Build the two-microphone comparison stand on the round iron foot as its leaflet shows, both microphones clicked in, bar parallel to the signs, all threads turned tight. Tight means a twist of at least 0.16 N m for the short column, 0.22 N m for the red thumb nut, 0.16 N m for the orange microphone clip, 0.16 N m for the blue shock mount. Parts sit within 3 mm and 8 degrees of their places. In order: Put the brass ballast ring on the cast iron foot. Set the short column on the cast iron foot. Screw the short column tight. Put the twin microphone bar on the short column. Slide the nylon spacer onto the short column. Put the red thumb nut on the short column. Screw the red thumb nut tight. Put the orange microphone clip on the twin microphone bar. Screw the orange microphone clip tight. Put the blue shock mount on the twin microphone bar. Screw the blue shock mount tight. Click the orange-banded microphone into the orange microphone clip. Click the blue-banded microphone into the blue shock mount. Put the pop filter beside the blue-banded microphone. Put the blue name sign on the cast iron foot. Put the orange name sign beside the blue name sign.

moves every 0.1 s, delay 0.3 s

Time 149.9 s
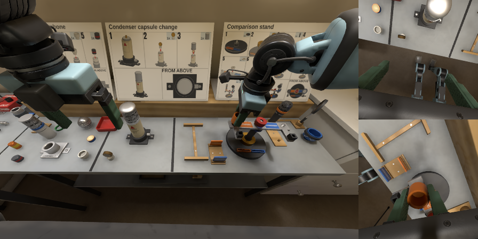C548 R551581320500600500528500596035e611510275 L450554293501600500600499498110e378512270 E501549

R500500500500501500500
hold
hold
hold
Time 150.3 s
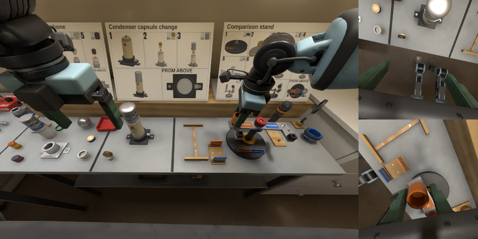C548 R551581320500600501529499596046e611510275 L450554293501600499600499498110e378512270 E501549

R500494500e499494498
R500486500
R500477500
R502474499
R509480498500501500500
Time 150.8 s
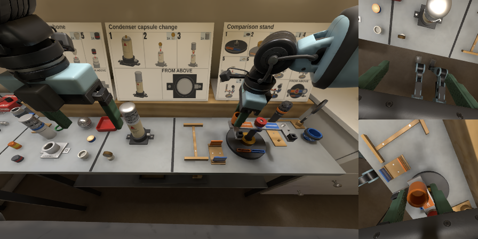C548 R551579320500600500529499596046e610509274 L451554293501600500600499498110e378512270 E501549

R519489496500502500534
R535496493500502500500e527515482
R549499491500503500500e536524475
R557500490500505500500e537524469
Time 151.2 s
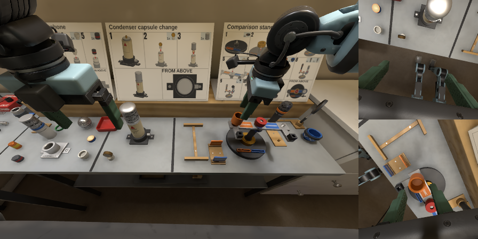C548 R555569319500600501531499595049e614506270 L451554293501600499600499498110e378512270 E501549

R559500489500505500500e534526467
R560501488500504500500
R561502488500504499500
R560510489500505499500
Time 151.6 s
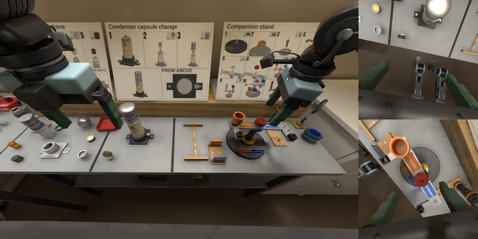C548 R579569315500600501537499593080e629517257 L450554293501600500600499498110e378512270 E501549

R559520489499505500500
R560532491499504500500
R560540495500504499500
R559544507500505499500
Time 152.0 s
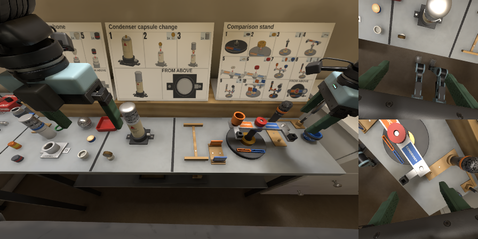C548 R605573309499600500543500590080e640527241 L450554293501600500600499498110e378512270 E501549

R559544521500505499500
R553539531500504499500
R543532533501503499500
R526520523
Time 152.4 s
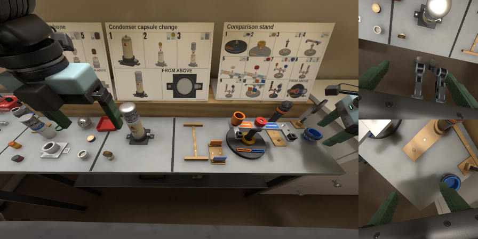C548 R632592312499600499549501587080e642535236 L450554293501600500600499498110e377512270 E501549

R511509512501501499500
hold
hold
hold
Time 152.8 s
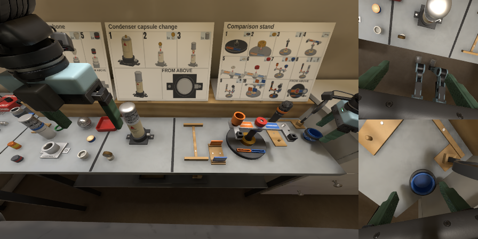C548 R645602321500600499552500586080e639536245 L450554293501600500600499498110e378512270 E501549

R500500501
R500500502
R499502505
R499506507
R499514505
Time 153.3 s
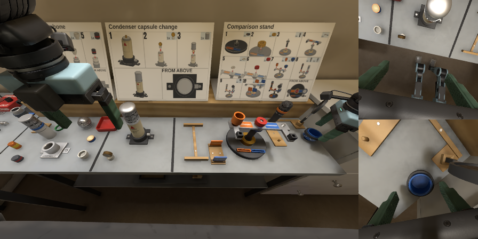C548 R645602321501600500552500586080e639536246 L450554293501600500600499498110e378512270 E501549

R499520502
R500517501
R500512500e499499503
R500506500e499497502
